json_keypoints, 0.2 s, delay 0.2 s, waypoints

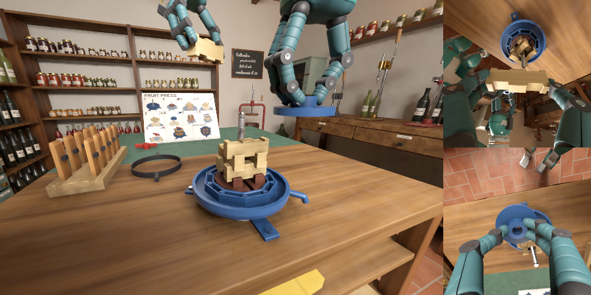R 459 29 248, 0 -1 -100, -59 81 -1, 23, tips 0 -22 145, 12 17 146, -12 20 147. L 527 222 343, -6 -37 -93, 99 -14 -1, 90, tips 0 55 146, 12 -52 147, -12 -52 147. Base. Head 24 17. Camera 194 38 243, 87 39 -30, 41 -91 0
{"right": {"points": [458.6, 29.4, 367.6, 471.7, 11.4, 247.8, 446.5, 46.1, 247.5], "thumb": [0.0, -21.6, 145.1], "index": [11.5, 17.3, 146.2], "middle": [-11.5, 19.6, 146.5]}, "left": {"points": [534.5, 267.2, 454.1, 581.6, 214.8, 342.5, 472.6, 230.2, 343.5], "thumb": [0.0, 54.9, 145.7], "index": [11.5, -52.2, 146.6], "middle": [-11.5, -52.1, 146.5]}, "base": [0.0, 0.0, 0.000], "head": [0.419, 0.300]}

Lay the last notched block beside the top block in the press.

{"right": {"points": [457.0, 29.6, 369.5, 466.4, 17.5, 249.6, 449.4, 40.8, 249.4], "thumb": [0.0, -2.4, 137.1], "index": [11.5, 3.6, 141.1], "middle": [-11.5, 1.6, 139.6]}, "left": {"points": [532.6, 267.1, 455.1, 573.2, 215.7, 343.6, 478.1, 229.2, 344.2], "thumb": [0.0, 30.0, 144.1], "index": [11.5, -33.9, 146.0], "middle": [-11.5, -32.7, 145.7]}, "base": [45.4, -17.0, 0.097], "head": [0.417, 0.300]}
